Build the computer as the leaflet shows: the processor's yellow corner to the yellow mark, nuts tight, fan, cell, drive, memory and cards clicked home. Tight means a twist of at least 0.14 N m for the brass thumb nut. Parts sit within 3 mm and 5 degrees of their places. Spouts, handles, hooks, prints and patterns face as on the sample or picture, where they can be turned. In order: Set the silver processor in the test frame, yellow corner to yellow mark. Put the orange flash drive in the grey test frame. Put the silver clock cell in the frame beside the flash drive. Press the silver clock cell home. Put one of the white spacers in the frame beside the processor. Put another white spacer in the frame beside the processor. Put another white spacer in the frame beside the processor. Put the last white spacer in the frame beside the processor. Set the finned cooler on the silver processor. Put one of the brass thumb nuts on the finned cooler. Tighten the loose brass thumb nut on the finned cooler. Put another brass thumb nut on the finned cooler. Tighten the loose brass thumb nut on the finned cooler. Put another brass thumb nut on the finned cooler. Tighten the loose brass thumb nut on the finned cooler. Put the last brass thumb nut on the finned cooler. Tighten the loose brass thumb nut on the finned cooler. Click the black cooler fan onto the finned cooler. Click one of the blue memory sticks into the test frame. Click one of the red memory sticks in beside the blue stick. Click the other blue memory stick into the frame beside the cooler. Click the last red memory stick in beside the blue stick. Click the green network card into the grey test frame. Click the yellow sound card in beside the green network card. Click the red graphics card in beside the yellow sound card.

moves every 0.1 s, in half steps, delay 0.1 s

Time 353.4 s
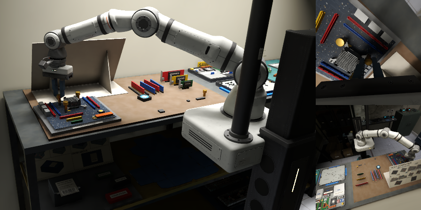C523 R406629558500600499406500533018e494544539

R500500497499606499500
R500500497497606500500
R500500497497606500500
R501500499499606499500
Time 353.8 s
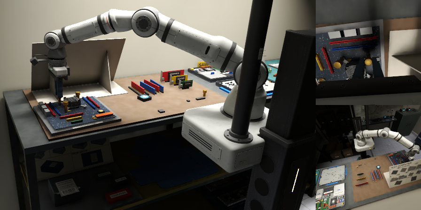C523 R406629558499600499456500590018e494544539

R501498499499606499500
R501498499499604499500
R500498497499604499500
R500498497497604500500
